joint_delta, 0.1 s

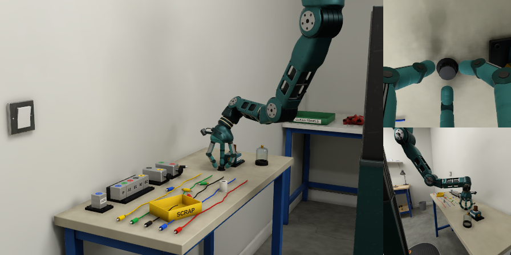R joints 39 23 70 40 -88 97, 467 -220 27, 0 0 -100, -71 -71 0, 37, tips 0 -27 152, 23 13 152, -23 13 152. Torso joints 824. Base. Camera -99 1541 519, 36 -91 -18, -93 -37 0

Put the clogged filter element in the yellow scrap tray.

R501505573504423530505t500497501i502501501m498502501 B500500500
